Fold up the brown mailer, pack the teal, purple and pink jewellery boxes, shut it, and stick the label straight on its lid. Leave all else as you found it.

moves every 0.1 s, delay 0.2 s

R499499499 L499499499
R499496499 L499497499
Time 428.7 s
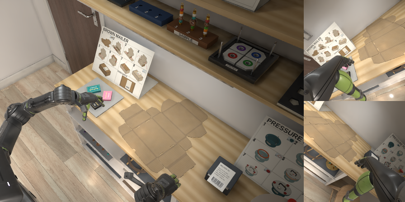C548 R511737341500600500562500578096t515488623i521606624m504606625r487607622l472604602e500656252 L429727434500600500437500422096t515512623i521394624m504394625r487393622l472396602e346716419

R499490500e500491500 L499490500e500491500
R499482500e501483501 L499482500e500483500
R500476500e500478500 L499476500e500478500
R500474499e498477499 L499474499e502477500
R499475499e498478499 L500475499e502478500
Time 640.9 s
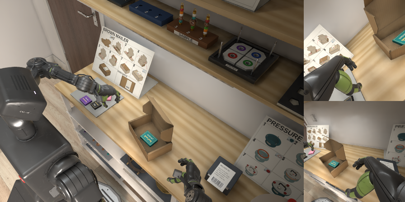C548 R525721353449577539560500580071t515504624i524590626m506590625r490541566l478539559e486726277 L441742462500600500421500439053t515486624i524419625m506419625r490460566l479461559e348697479

L453504519500497501500
L454504519500497500500t500503500i500498500m500498500
L454504520500497500500i500498500
L453504520500497500500t500503500i500497500m500497500
L454505520500497500500
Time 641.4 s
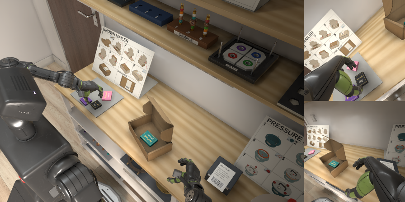C548 R525721353449577539560500580071t515504624i524590626m506590625r490541566l478539559e486726277 L415745472500600500424500435062t515492624i524415625m507415625r490460566l479461560e318690468

L464504515500497500500t500501500
L483501507
hold
L501500501
hold
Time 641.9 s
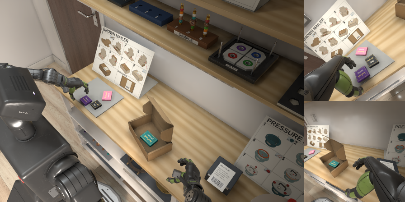C548 R525721353449577539560499580071t515504624i524590626m506590625r490541566l478539559e486726277 L398747479501600501427501431066t515494624i524413625m507412625r490460566l479461560e305684458

L503506504
L508516510
L510523512
L507524509500499501500
L504521505500499500500
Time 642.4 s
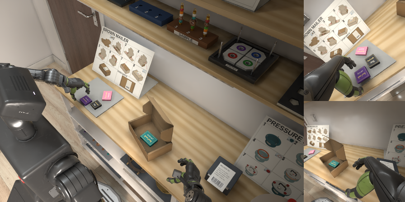C548 R525721353449577539560500580071t515504624i524590626m506590625r490541566l478539559e486726277 L401753483500600500427501431066t515494624i524412625m507412625r490460566l479461560e309686461

L501518502
L500513500500500500500
hold
L500500500
Lt500494500i500505500m500505500
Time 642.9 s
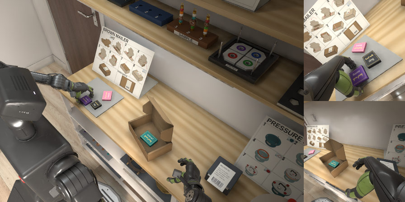C548 R525721353449577539560500580071t515504624i524590626m506590625r490541566l478539559e486726277 L402761484500600500428500431066t515494624i523413625m507412625r490460566l479461560e312689464

hold
Lt500494500m500505500
Lt500495500i500505500m500505500
Lt500496500i500505500
Lt500496500i500505500m500504500
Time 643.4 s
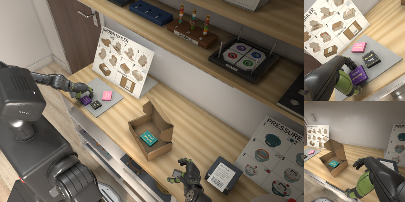C548 R525721353449577539560500580071t515504624i524590626m506590625r490541566l478539559e486726277 L402761484500600500428500431054t515487624i523417625m507418625r490460566l479461560e312689464

Lt500496500i500505500m500504500
Li500505500m500504500
Lt500501500i500505500m500504500
Li500502500m500499500
Lt500494500m500501500l500500499
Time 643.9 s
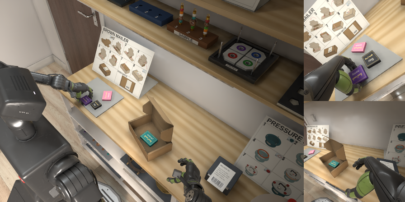C548 R525721353449577539560500580071t515504624i524590626m506590625r490541566l478539559e486726277 L402761484500600500428500431046t515484624i524423626m507423625r490460566l479461560e312689464

Lt501487498i500503499m500503499r500500497l500500497
Lt501484498i499506499m500507499
Lr500500497l501500497
L500500500i499509499m499508498r500500497l501500498
Lr500500497l501500498
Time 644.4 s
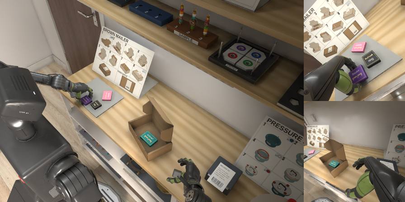C548 R525721353449577539560500580071t515504624i524590626m506590625r490541566l478539559e486726277 L402761484500600500428500431043t515482624i523424625m507423625r490460562l479461556e312689464

Lt501486498r500500497l500500498
Li500508499r500500497l500500498
hold
L499492499r500499498l500499498
L498478496
L507472492
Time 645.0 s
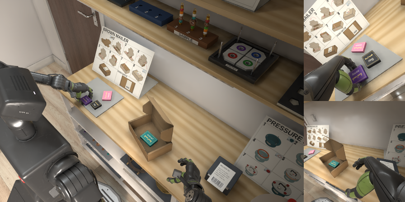C548 R525721353449577539560500580071t515504624i524590626m506590625r490541566l478539559e486726277 L402760484500600500428500431043t515482624i524424625m506424625r491460558l479460553e311689463

L523479485500502500500i499507499m500507499r499499499l500499499
L537486481500503500500e530511521
L543489480500503500500e540513524
L544490479500503500500t500485497r500499499l500499499e546513523
L543490478500504500500e548513520
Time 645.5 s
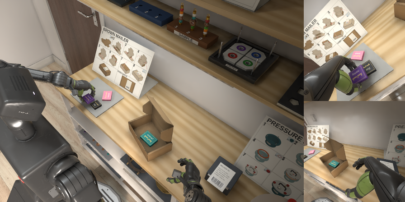C548 R525721353449577539560500580071t515504624i524590626m506590625r490541566l478539559e486725277 L415750476500600500425500433043t515482624i523424625m506424625r490459557l478459552e321692470

L542490478500504500500e550510517
L543490478500503500500e551507515
L543490478500503499500
L543490478500504499500
L542490478500504500500
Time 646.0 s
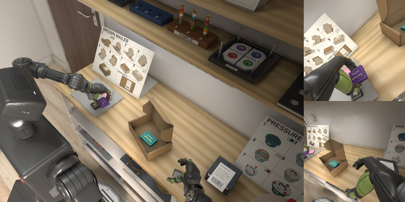C548 R525721353449577539560500580071t515504624i524590626m506590625r490541566l478539559e486726277 L437745465500600500422500438043t515482624i523424625m506424625r490458556l478458551e349697479

L542490478500503500500
L539491475500503499500e549500496
L533494469500504499500e546499493
L527497463500504500500e543501491
L524498459500504499500e543503487
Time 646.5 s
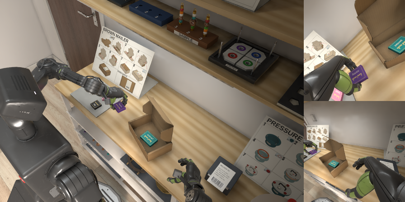C548 R526721353449577539560500580071t515504624i524590626m506590625r490541566l478539559e486726277 L460741453500600500418500443043t515482624i523424625m506424625r490458556l478458551e376698478

L522499457500503499500e543502484
L521500457500503500500e541504482
L522499457500504500500e541503479
L523499457500504499500e539502477
L517499467500503499500
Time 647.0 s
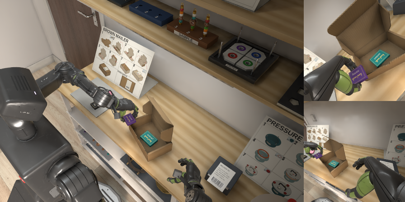C548 R526721353449577539560500580071t515504624i524590626m506590625r490541566l478539559e486726277 L474741430500600500414500449043t515482624i523424625m506424625r490458556l478458551e399699469

L506499484
hold
L498499501
hold
L511500500500496500500
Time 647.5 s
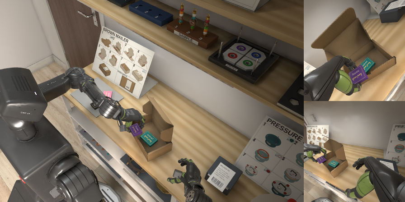C548 R525721354449577539560500580071t515504624i524590626m506590625r490541566l478539559e486726277 L480741419500600500412500452043t515482624i523424625m506424625r490458556l478458551e407700464

L531501498500489500500
L539507498500484500500t502486498r500499500
L532516500500483500500
L518525502500487500500
L506532502
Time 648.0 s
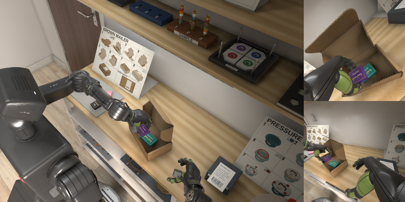C548 R526721353449577539560500580071t515504624i524590626m506590625r490541566l478539559e486726277 L493744419500600500422500438043t515482624i523424625m506424625r490458556l478458551e417702454

L500531502500498499500e499513495
L498522500
L499511500t500493499i500504500m500504499
Lt500499500i500501500m500501500
Lt500502500i500498500m500498500
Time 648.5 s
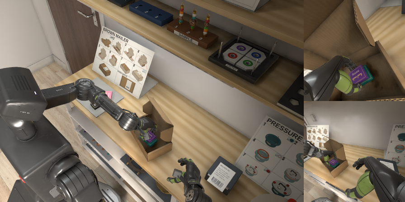C548 R525721354449577539560500580071t515504624i524590626m506590625r490541566l478539559e486726277 L496758420500600500428500431044t515483624i523424625m506424625r490457556l478458551e418708451

Lt500504500i500496500m500495500
Lt500504500i500495500m500495500
Li500497500
Lr500502503l500500503
Lr500502506l501502505
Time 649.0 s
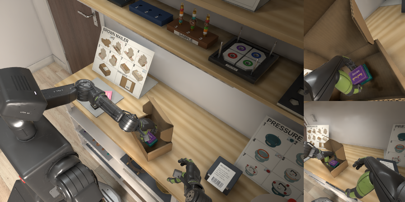C548 R526721353449577539560500580071t515504624i524590626m506590625r490541566l478539559e486726277 L496759420500600500428500431053t515487624i524419626m506419625r490457556l478458551e418708451

Lr500501504l501503506
Lr500500502l500501503
Lr500500502l500500502
Ll500500502
Lr500500502
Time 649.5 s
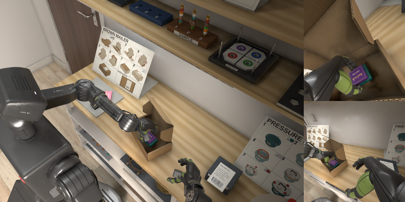C548 R526721353449577539560500580071t515504624i524590626m506590625r490541566l478539559e486726277 L496759420500600500428500431054t515488624i524419626m506418625r490459563l478460558e418708451

L499496500t500501500i500498500m500499500r500500502
L499490500r500500502l500500501
L498480500m500499500r500500502
L498469500l501501501
L495464499500504500500
L489468498500511500500
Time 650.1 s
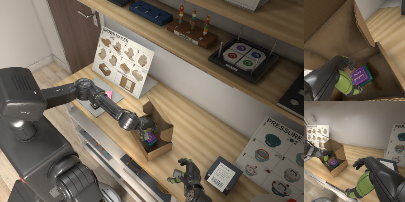C548 R526721353449577539560500580071t515504624i524590626m506590625r490541566l478539559e486726277 L496753420500600500428500431056t515489624i524417626m506418625r490459565l478460559e418704452

L477479500500516500500e483488522
L461489503500517500500e471492530
L455496511500515500500
L459498521500513500500
L466499531500511500500
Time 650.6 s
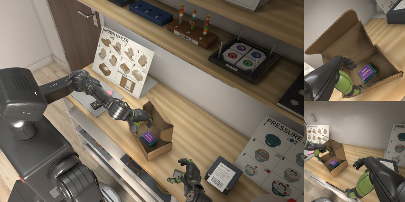C548 R525721354449577539560500580071t515504624i524590626m506590625r490541566l478539559e486726277 L481741421500600500412501452057t515489624i524417626m506417625r490459565l479461560e406699465

L472499540500509501500
L476499545500507501500
L477499546499507500500e449493518
L476499545499507500500e450491514
L475499545500507500500
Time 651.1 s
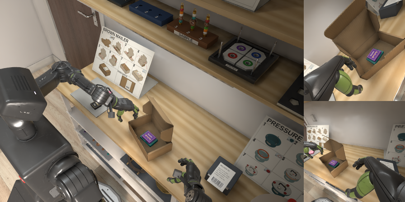C548 R526721354449577539560500580071t515504624i524590626m506590625r490541566l478539559e486726277 L466741442500600500406500467057t515489624i524417626m506417625r490459565l479461560e379698477

L473501543500507500500t500502500i500498500m500498500
L469504540500508500500
L466506538500509500500t500504500i500497500m500496500
L465507538500509500500
L465507538500509500500t500504500i500496500m500496500
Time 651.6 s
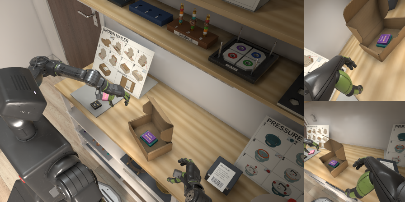C548 R526721353449577539560500580071t515504624i524590626m506590625r490541566l478539559e486726277 L453742462500600500402500480060t515490624i524416626m506416625r490459565l479461560e353695480

L465506537500509500500
L465506537500509500500t500504500i500496500m500496500
L465506538500509501500e474492493
L473505529500507500500
L488501513
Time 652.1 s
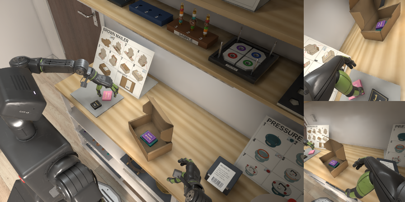C548 R525721354449577539560500580071t515504624i524590626m506590625r490541566l478539559e486726277 L432746485500600500400500498071t515496625i524410626m506410625r490459565l479461560e334692476

L497500503
hold
hold
hold
L506510506
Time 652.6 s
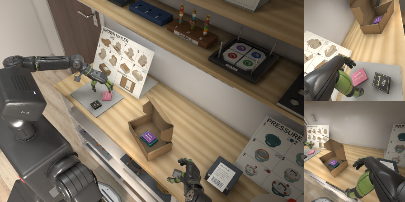C548 R525721354449577539560500580071t515504624i524590626m506590625r490541566l478539559e486726277 L429747489501600500400501501072t515497625i524410626m506409625r490459565l479461560e332692475

L511521513
L510524513
L507522509
L503520504501500500500
L500517501
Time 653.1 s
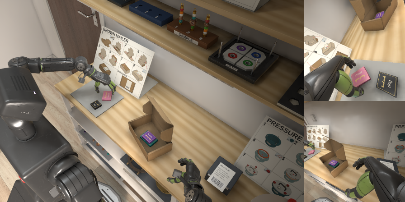C548 R525721354449577539560500580071t515504624i524590626m506590625r490541566l478539559e486726277 L433755493500600500400500501072t515497625i524410626m506409625r490459565l479461560e338696477

L499510500
hold
hold
Lt500495500i500504500m500505500
hold
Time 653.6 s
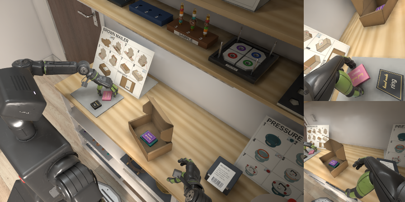C548 R525721353449577539560500580071t515504624i524590626m506590625r490541566l478539559e486726277 L434761494500600501400500501072t515497625i524410626m506409625r490459565l479461560e339698476

Li500504500
Lt500496500i500504500m500505500
Lt500496500i500504500m500505500
Lt500496500i500504500m500505500
Lt500496500i500504500m500505500
Lt500496500i500505500m500505500
Lt500496500i500505500m500505500
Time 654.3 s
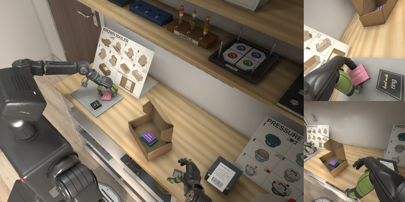C548 R525721353449577539560500580071t515504624i524590626m506590625r490541566l478539559e486726277 L434761494501600501400501501056t515488625i524418626m506415625r490459565l479461560e339698476

Lt500496500i500505500m500505500
Lt500501500i500500499
Lm500505501
Lm500505500
hold
Li500500501m500505500
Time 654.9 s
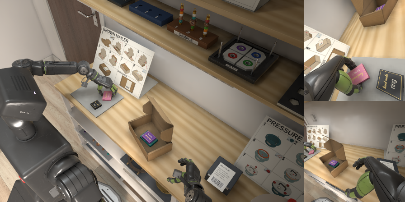C548 R525721353449577539560500580071t515504624i524590626m506590625r490541566l478539559e486726277 L434761494501600501400501501051t515487625i524421625m506420625r490459565l479461560e339698476

Lt500497500i500501501m500501500
Lt500491499i500504500m500503499r500500499l500499498
Lt501485498i499506499m500506498r500500497l500500497
Lt501485498i499507499m500507498
Lt501485498i499508499m500509498r500500497l501500497
Lr500500497
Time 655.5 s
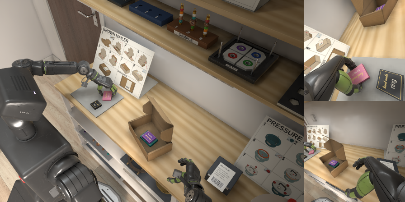C548 R525721353449577539560500580071t515504624i524590626m506590625r490541566l478539559e486726277 L433761494500600500400500501047t515485624i523422625m506422625r490459563l479461557e339698476

Ll501499498
Lr500500497l500500498
L499498499
L498485497r500499497l500500498
L500471493
L510471481500497500500
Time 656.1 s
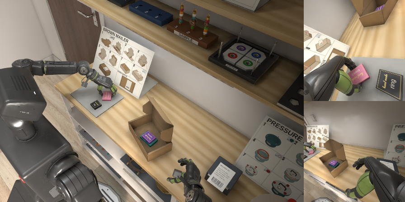C548 R525721354449577539560500580071t515504624i524590626m506590625r490541566l478539559e486726277 L433759493500600500400500501047t515485624i523423625m507423625r491459558l479461553e338697476

L520479468500493500500t500485498r499499499l500499499
L526484460500491500500
L528485459500490500500e524497506
L528485459500490500500r500499499l500499499
L528486459500491500500
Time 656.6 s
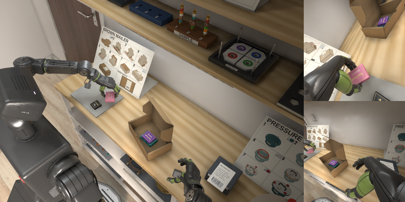C548 R525721353449577539560500580071t515504624i524590626m506590625r490541566l478539559e486726277 L444748477500600500401500489047t515485624i523423625m507423625r490458557l479459552e345695479

L527486460500491499500
L527486459500491499500
L527489458500491500500
L526493458499491500500e548501496
L524496456499492500500e550500492
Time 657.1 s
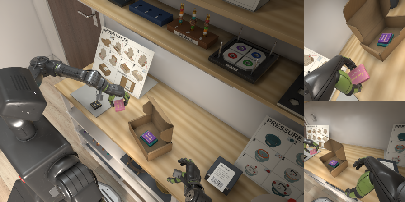C548 R525721353449577539560500580071t515504624i524590626m506590625r490541566l478539559e486726277 L460741455500600501404500472047t515485624i523423625m507423625r490457556l478458551e366696480

L523499455500492500500
L523500455500492499500
L523499455500493499500
L523499455500493500500
L521500459500493500500e546500473
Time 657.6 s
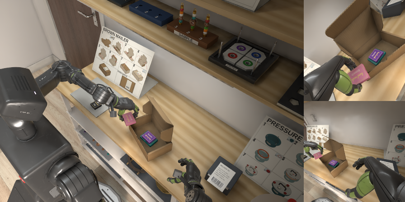C548 R526721353449577539560500580071t515504624i524590626m506590625r490541566l478539559e486726277 L474741431500600500409500458047t515485624i523423625m507423625r490457556l478458551e394699472

L513500474e529499481
hold
hold
hold
L498499500500500500500
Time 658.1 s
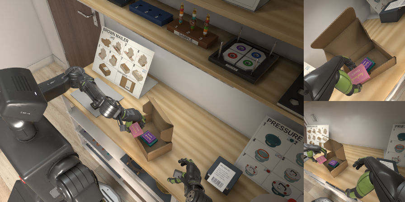C548 R525721354449577539560500580071t515504624i524590626m506590625r490541566l478539559e486726277 L480741419500600500412500452047t515485624i523423625m507423625r490457556l478458551e406699465

L499499499
L509499498
L527501498
L535505499
L532512500
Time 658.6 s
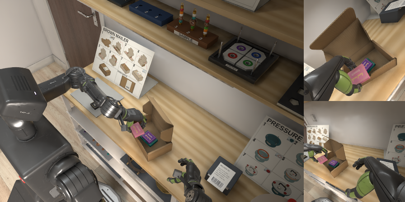C548 R525721353449577539560500580071t515504624i524590626m506590625r490541566l478539559e486726277 L485741419500600500412500452047t515485624i523423625m507423625r490457556l478458551e410699462

L520519500
L508525500
L501524501
L499518501
L498510500t500492500i500503500m500504500
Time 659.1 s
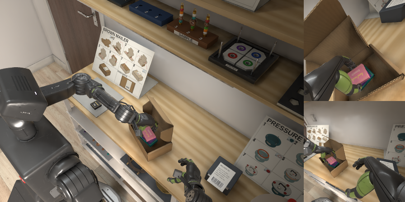C548 R526721354449577539560500580071t515504624i524590626m506590625r490541566l478539559e486726277 L495752419500600500412500452047t515485624i523423625m507423625r490457556l478458551e414704457

Lt501500500i500501500m500501500
Lt500502500i500498500m500498500
Lt500504500i500496500m500496500
Lt500504500i500494500m500494500r500501502l500501501
Lr500503503l501503503
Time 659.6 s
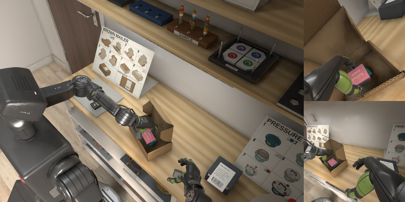C548 R526721353449577539560500580071t515504624i524590626m506590625r490541566l478539559e486726277 L495755419500600500412500452052t515488625i523421625m507421625r490457556l478458551e414706456

Lt500501500r500502506l501502505
Lr500501504l500501503
L499499500r500500503l500500502
Lr500500502l500499503
Lr500500502
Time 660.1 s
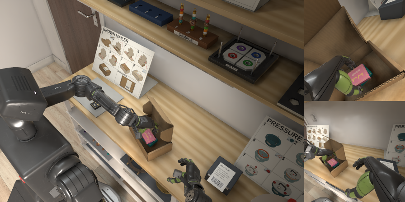C548 R526721353449577539560500580071t515504624i524590626m506590625r490541566l478539559e486726277 L495755419500600500412500452059t515490625i524416625m507416625r490460562l478461556e414706456

Lr500500502l500500503
Lr500500502
R500504508498500500500t500499500m500501500 L499496500t500501500i500498500m500498500r500500502e502495500
R503514522495500501500 L499490500l501500501
R505521532493500501500i500501500 L499484500i500499500r500500501
